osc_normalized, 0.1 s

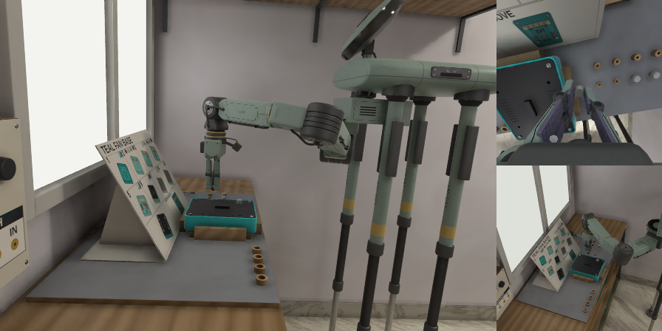R 649 84 877, 0 0 -100, -21 -98 0, 17. Base. Camera 600 1152 1144, -5 -98 -19, -100 4 6

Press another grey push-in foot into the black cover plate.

[0.034, 0.099, 0.032, -0.002, 0.001, 0.069, 0.86, 0.000, 0.000, 0.000]
